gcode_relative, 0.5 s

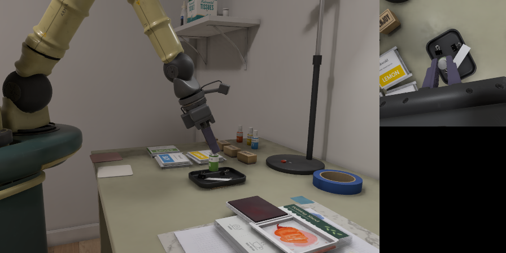R 236 -457 87, 22 -36 -91, -85 -53 0, 16. Camera -501 -714 285, 90 40 -18, 41 -91 1

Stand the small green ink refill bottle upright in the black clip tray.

G91 G1 X-2.2 Y-0.2 Z-10.1 A0.0 B0.0 C0.0 S10.0
